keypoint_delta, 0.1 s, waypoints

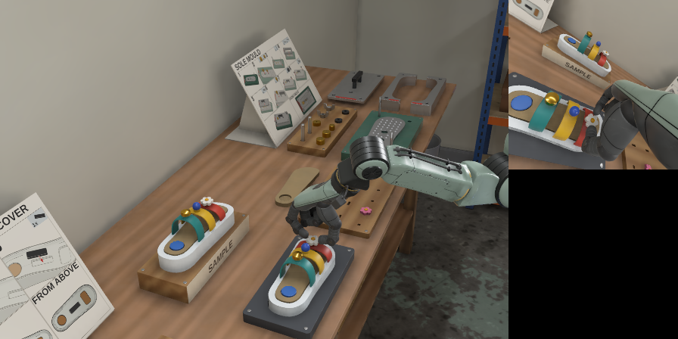R 104 795 1079, 3 100 -4, -78 5 62, 15, tips 22 32 129, 24 79 131, 8 54 76, -14 51 67. Base. Camera 879, -2 49 87, 100 4 0

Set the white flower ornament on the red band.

R496497501505499498496499504t500495502i499505500m500500500r500500501 B499500500
